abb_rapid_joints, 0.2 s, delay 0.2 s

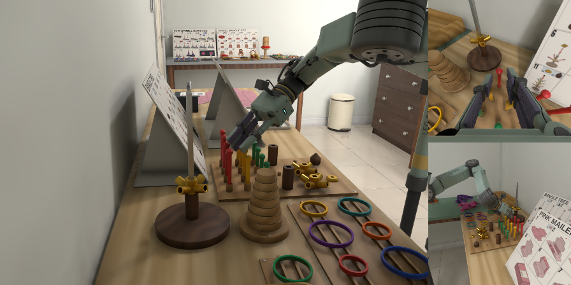R joints 4 111 101 127 122 103 -128, 585 -359 119, 81 -3 -59, -3 -100 0, 28. Torso joints 614. Base. Camera 1105 224 399, -57 -75 -34, -80 60 0
MoveAbsJ [4.1,110.9,101.1,126.5,121.9,102.5,-128.0], vmax, fine, tool0;
g_MoveTo 28.2;
Set_torso [613.8];
Set_base [0.0,0.0,0.0];

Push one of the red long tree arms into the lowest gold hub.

MoveAbsJ [3.4,110.2,102.5,125.3,123.6,100.8,-127.0], vmax, fine, tool0;
